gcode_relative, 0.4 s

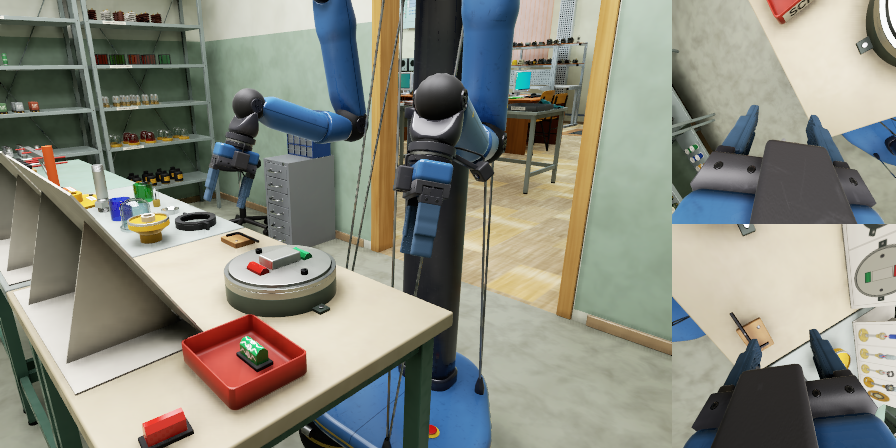R 389 -247 120, 37 -4 -93, 90 -26 36, 70. L 420 306 149, 37 10 -92, -65 -69 -33, 70. Base. Camera 961 671 399, -68 -66 -31, -69 72 -2

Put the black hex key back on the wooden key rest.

M2
